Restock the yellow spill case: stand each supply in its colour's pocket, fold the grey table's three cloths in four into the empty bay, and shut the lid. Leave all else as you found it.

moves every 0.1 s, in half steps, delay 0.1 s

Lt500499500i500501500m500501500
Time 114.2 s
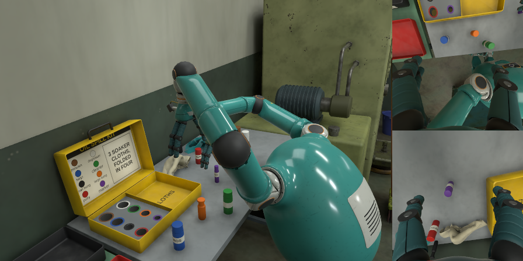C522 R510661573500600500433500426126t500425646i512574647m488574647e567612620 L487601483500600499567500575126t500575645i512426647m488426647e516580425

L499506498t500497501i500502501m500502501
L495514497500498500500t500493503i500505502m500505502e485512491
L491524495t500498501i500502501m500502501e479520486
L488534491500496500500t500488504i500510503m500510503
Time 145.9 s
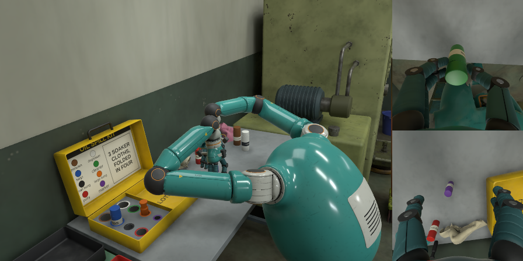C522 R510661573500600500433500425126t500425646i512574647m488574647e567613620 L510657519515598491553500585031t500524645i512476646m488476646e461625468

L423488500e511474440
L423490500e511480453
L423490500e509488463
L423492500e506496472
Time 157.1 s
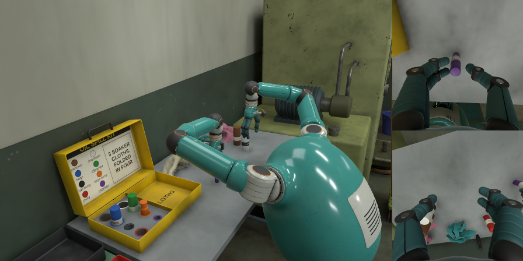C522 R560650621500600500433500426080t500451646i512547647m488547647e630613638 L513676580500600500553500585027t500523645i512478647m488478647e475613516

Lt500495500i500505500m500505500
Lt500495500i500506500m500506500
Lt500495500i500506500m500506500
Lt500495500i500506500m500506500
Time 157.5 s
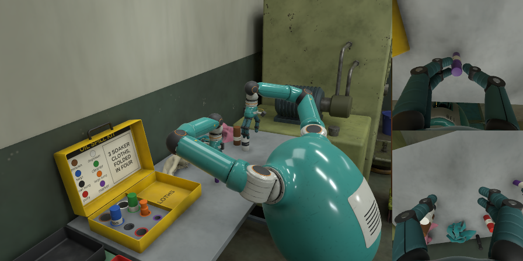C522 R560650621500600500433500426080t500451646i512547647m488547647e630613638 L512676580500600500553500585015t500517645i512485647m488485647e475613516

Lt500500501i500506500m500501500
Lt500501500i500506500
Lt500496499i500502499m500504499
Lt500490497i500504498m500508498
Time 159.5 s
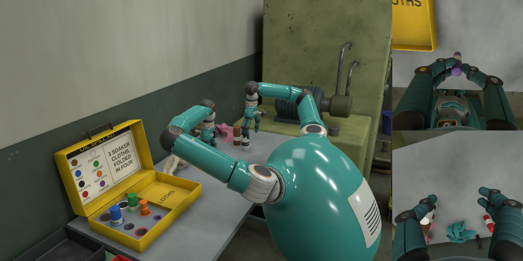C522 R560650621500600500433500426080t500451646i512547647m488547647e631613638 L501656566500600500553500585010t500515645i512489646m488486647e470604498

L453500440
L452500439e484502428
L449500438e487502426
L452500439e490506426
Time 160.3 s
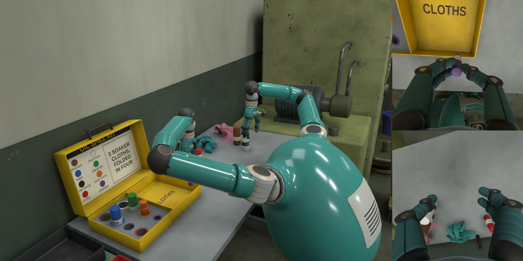C522 R560650621500600500433500426080t500451646i512547647m488547647e631613638 L478656537500600500553500585010t500515645i512489646m488486647e465608466

L452500439
L451500442
L452500439
L452500439
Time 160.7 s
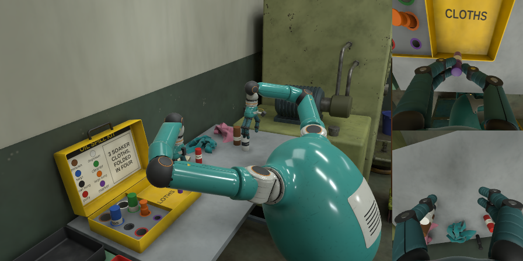C522 R560650622500600500433500426080t500451646i512547647m488547647e631613638 L469656525500600500553500585010t500515645i512489646m488486647e467610451

L452500439
L450500440
L450502440
L452502439
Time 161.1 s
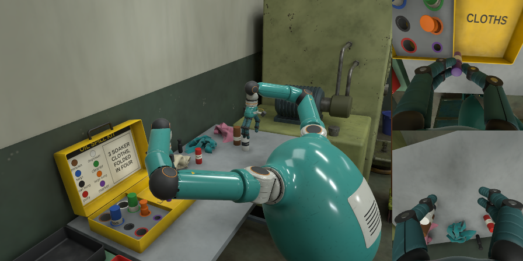C522 R560650621500600500433500426080t500451646i512547647m488547647e631613638 L458656511500600500553500585010t500515645i512489646m488486647e471612439

L454506442
L467520458
L480532475
L491532489
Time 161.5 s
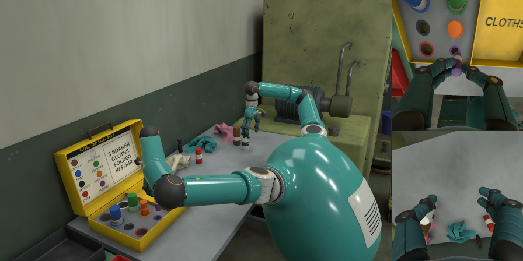C522 R560650621500600500433500426080t500451646i512547647m488547647e631613638 L450660502500600500553500585010t500515645i512489646m488486647e475614432

L497524500
L500514500
L500504500
hold
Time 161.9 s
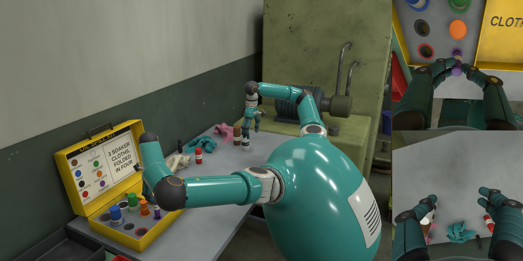C522 R560650621500600500433500426080t500451646i512547647m488547647e631613638 L450663501500600500553500585010t500515645i512489646m488486647e475614432

hold
L498504501
L498508501499500498500
L498512501496500498500
L498516501
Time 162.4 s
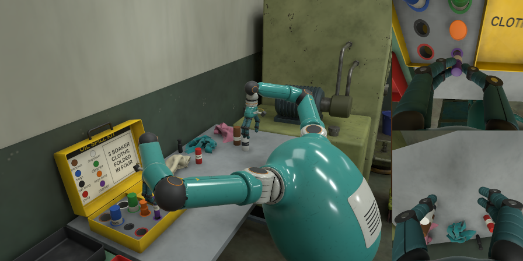C522 R560650621500600500433500426080t500451646i512547647m488547647e631613638 L450665502500600499553501585010t500515645i512489646m488486647e474614433

L498522501
L500524500
L500524500500500500500
L499524498
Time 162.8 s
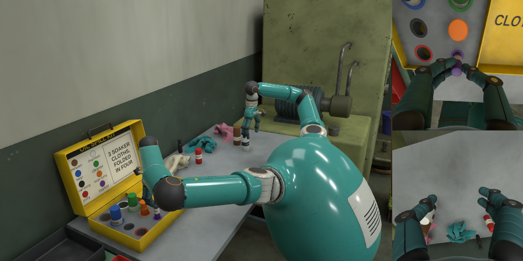C522 R560650621500600500433500425080t500451646i512547647m488547647e631613638 L450670502501600498553502585010t500515645i512489646m488486647e474615433

L500522500
L500518500i500506498m500511496
L500512500
L500508500
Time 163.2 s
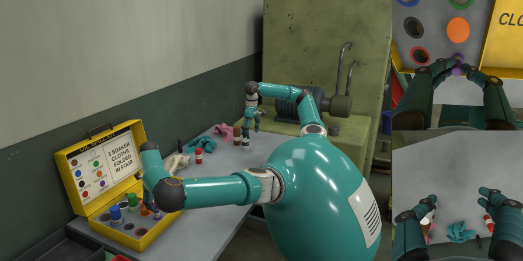C522 R560650621500600500433500425080t500451646i512547647m488547647e631613638 L449674502501600498553502585010t500515645i512489646m488486647e474616432

hold
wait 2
Lt500495498i500503499m500506498
L500500500t500499500i500501500m500501500
Lt500502500i500498500m500498500
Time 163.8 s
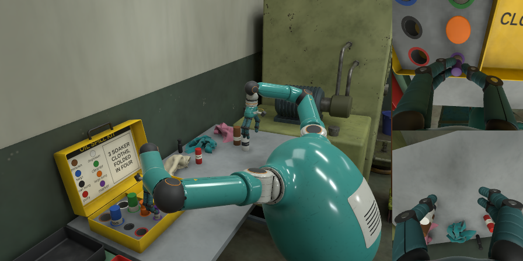C522 R560650621500600500433500426080t500451646i512547647m488547647e631613638 L449675502501600498553502585010t500515645i512489647m488486647e474616432

Lt500503500i500497500m500497500
Lt500504500i500496500m500496500
Lt500507500i500490500m500492500
Lt500510500i500486500m500489499
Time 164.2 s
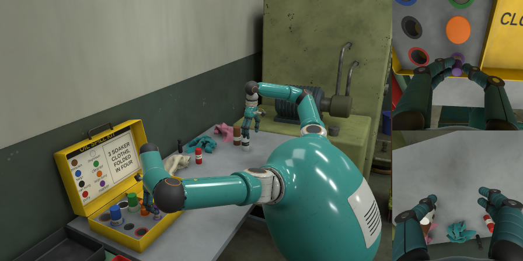C522 R560650621500600500433500426080t500451646i512547647m488547647e631613638 L449675502501600498553502585018t500519646i512486647m488482648e474616432

Li500489500
Lm500495499
hold
hold
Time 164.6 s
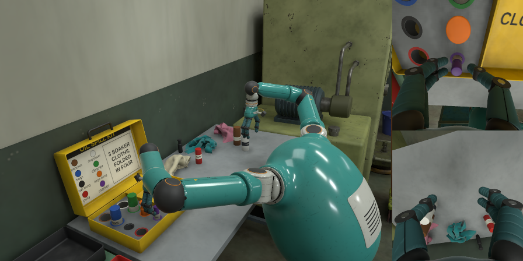C522 R560650621500600500433500426080t500451646i512547647m488547647e631613638 L449675502501600498553502585038t500528646i512473647m488473647e474616432

hold
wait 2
L500492500
L500482500
L500470500
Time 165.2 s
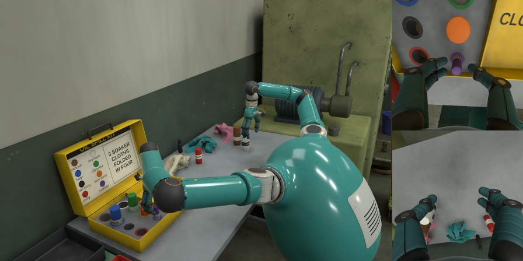C522 R560650621500600500433500426080t500451646i512547647m488547647e631613638 L449673502501600498553502585038t500528646i512473647m488473646e474616432

L500460500e501490504
L498452504e501486507
L495448507t500503500i500497500m500497500
L489448511500498500500
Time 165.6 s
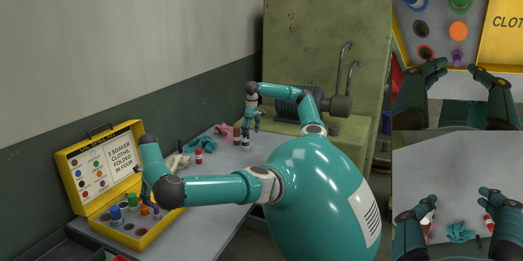C522 R560650621500600500433500425080t500451646i512547647m488547647e630613638 L449663502501600498553501585039t500529646i512473647m488472647e474613434

L483452514503496500500t500503500i500496500m500497500
L481460515503496500500t500503500i500497500m500497500
L483468514501496502500t500503500i500497500m500497500
L487478513
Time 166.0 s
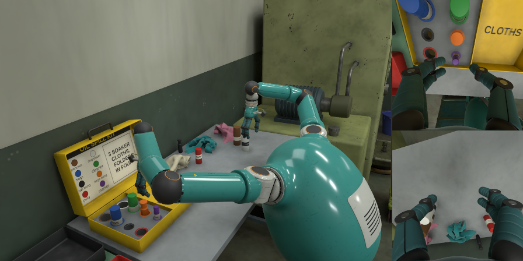C522 R560650621500600500433500426080t500451646i512547647m488547647e630613638 L445653505500600499550500586047t500533646i512469647m488468647e472612438

L492486509501498502500
hold
L500498500
hold
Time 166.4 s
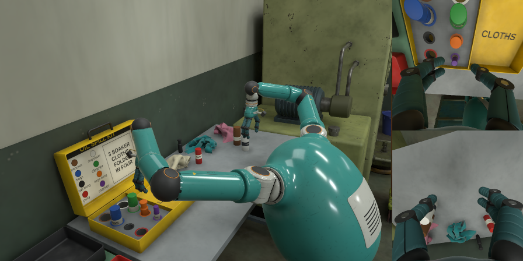C522 R560650621500600500433500425080t500451646i512547647m488547647e630613638 L444652507500600500550500587049t500534646i512468647m488467647e472611439

hold
B501499499
B503496496
L498500501 B506491492
B509485488
B511480484
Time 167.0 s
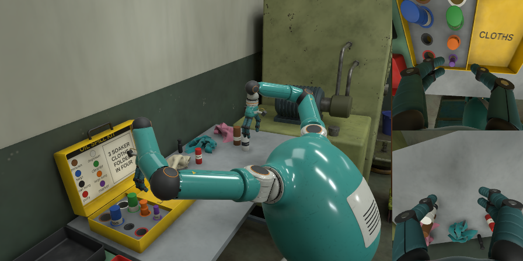C522 R563650625500600500432500427080t500451646i512547647m488547647e634613641 L444652512500600500551500586049t500534646i512468647m488467647e471611447

B514476480
B516473477
B518470474
B519467472
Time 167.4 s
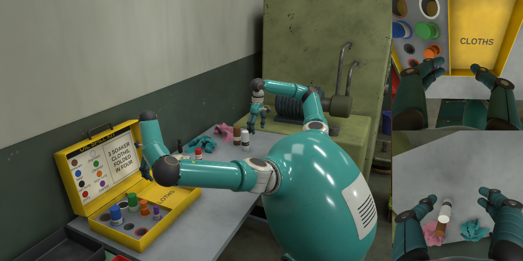C522 R573650639500600500427500431080t500451646i512547647m488547647e646613651 L448652534500600500556500583049t500534646i512468647m488467647e470612469

B520465470
B521464469
B521463469
B521463469
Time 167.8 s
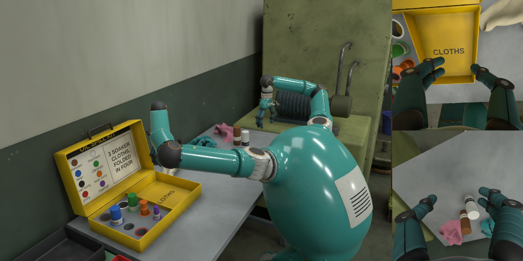C522 R590650659500600500421500438080t500451646i512547647m488547647e664613664 L456652566500600500564500577049t500534646i512468647m488467647e471611499

B521464469
B520466470
B519468472
B518470475
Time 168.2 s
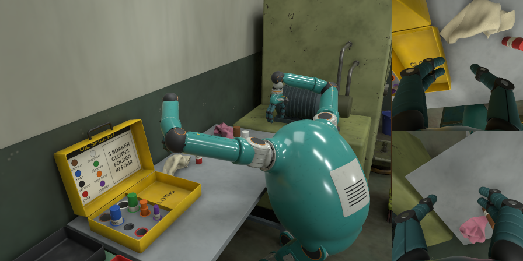C522 R609650676500600500416500446080t500451646i512547647m488547647e683613674 L466652596500600500571500571049t500534646i512468647m488467647e475611528

B516474478
B513478481
B511482484
B508486488
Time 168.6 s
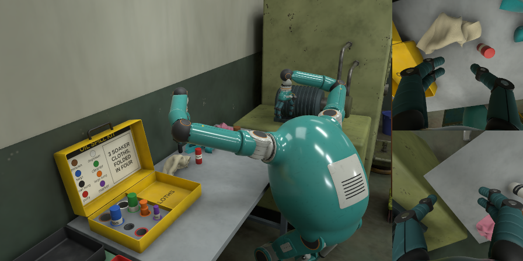C522 R623650688500600500413500451080t500451646i512547647m488547647e695613680 L475652618499600500575500566049t500534646i512468647m488467647e479611547

B505491492
B502496497
hold
hold
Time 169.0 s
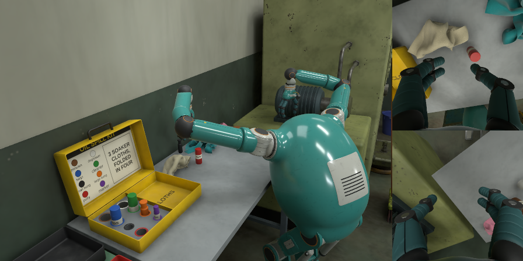C522 R627650691500600500412500453080t500451646i512547647m488547647e698613682 L478651623499600500577500564049t500534646i512468647m488467647e481611551

hold
hold
R497500500 L500500503500494500500
R492500496 L498500504500488500500
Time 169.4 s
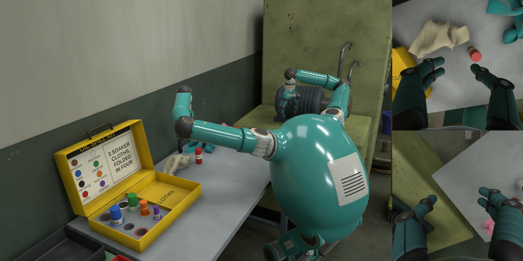C522 R627650691500600500412500453080t500451646i512547647m488547647e698613682 L478652623500600500576500565049t500534646i512468647m488467647e481611551

R485500494 L498500507500480500500
R481500495 L497502510500474500500
R477500493500498500500 L496502511500468500500
R474500490 L497500512503464500500
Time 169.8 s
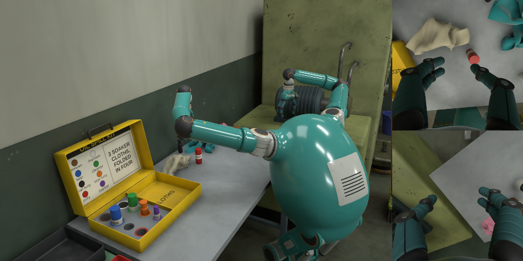C522 R623650689500600500412500453080t500451646i512547647m488547647e694613684 L477652625500600500562500579049t500534646i512468647m488467647e480612553

R474500490 L497500512503464500500
R474502490 L497502512500462500500
R474502490 L497502512500462500500
R474500493500498500500 L496500514501464502500
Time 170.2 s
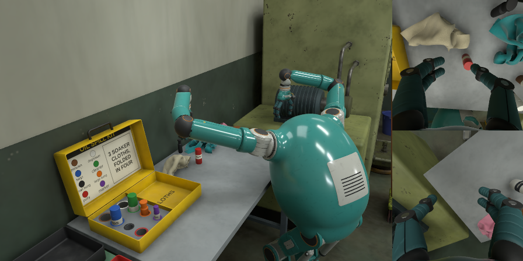C522 R617650687500600500412500452080t500451646i512547647m488547647e689613686 L477652628499600501540500592049t500534646i512468647m488467647e480612555

R474500493 L496500514503464500500
R474502490t500502500 L497502512502462499500
R474502490t500501500 L497502512500462500500
R473500491 L497500512500464500500
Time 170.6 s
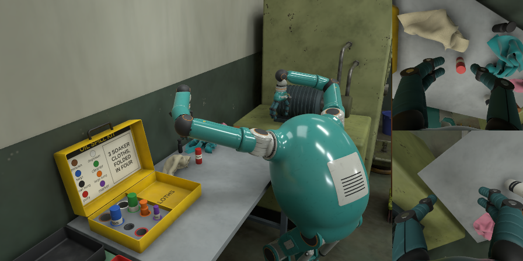C522 R612651685500600500412500452079t500452646i512547647m488547647e683613688 L476652631499600501512499599049t500534646i512468647m488467647e480612558

R473500491500498500500 L496500514501464502500e503492510
R474500490e474496505 L496502514501462502500
R474500490t500504500i500497500m500497500e475494504 L497500512502462499500
R474500490t500499500i500500499m500500499e477492503 L497502512502464499500
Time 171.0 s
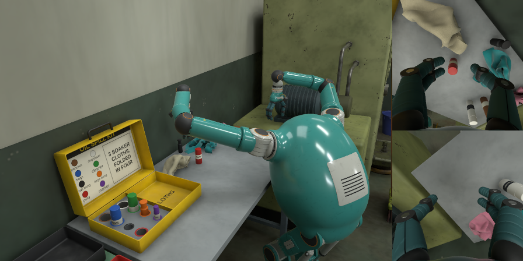C522 R606651683500600500413500451079t500452646i512547647m488547647e677612690 L475652634498600502483498599049t500534646i512468647m488467647e481610560

R474502490t500504500i500497500m500497500 L496504514500464500500
R474500493500498500500t500499499i500499500m500499500 L497502515501462502500
R473500491i500501500m500501500 L496502514501462502500
R474500490i500501500m500501500 L496502514502464499500
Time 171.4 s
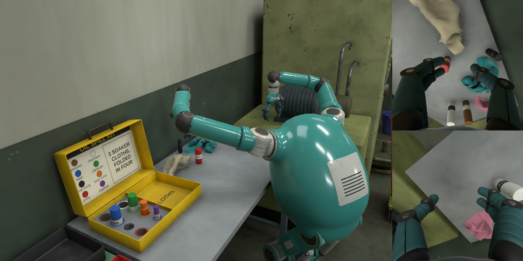C522 R600651681500600500413500450074t500454646i512545647m488545647e671611690 L474653637497600502456497590049t500534646i512468647m488467647e481610563

R474502490t500499500 L497502515502464499500
R473502491498498501500 L497502515503464500500
R474500493 L496502514503462500500
R475500491t500501500 L496502514503466500500
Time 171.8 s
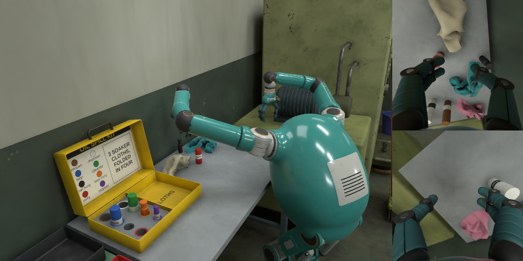C522 R594651679500600499414500449077t500452645i512546647m488546647e665611691 L473653640497600502433496574049t500534646i512468647m488467647e481610566

R485500494 L497502510500480500500
hold
L500500500500498500500
hold
